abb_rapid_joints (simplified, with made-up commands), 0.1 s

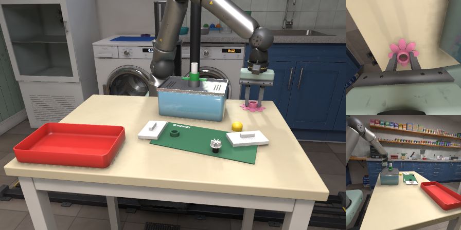R joints -33 23 24 102 -11 57 68, 344 389 18, 0 0 -100, -13 -99 0, 33. Torso joints 319. Camera 1230 224 360, -90 -13 -41, -14 99 -1
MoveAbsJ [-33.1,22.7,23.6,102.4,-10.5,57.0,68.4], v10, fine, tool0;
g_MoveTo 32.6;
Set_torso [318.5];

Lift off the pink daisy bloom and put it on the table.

g_MoveTo 49.6;
